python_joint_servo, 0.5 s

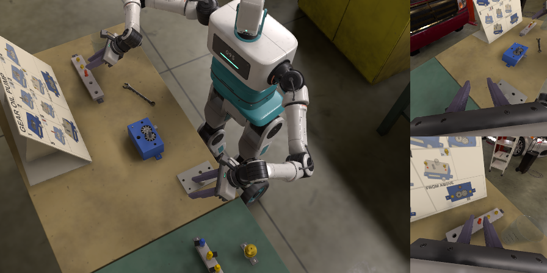R joints 79 62 -70 117 -137 107 90, 524 -414 1082, 49 -53 -70, -74 -67 0, 27. L joints 61 50 -19 85 -94 95 -28, 581 309 1154, 45 -54 -71, -77 -64 0, 50. Torso joints 400. Base. Camera 1066 788 2564, -39 -37 -85, -75 65 6
right.servo_j([1.379, 1.075, -1.215, 2.042, -2.389, 1.862, 1.569])
right.gripper.move(0.027)
left.servo_j([1.064, 0.869, -0.325, 1.478, -1.641, 1.654, -0.490])
left.gripper.move(0.050)
torso.move(0.400)
base.move(0.000, 0.000, 0.000)

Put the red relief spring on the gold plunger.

right.servo_j([1.313, 1.096, -1.242, 2.010, -2.443, 1.802, 1.609])
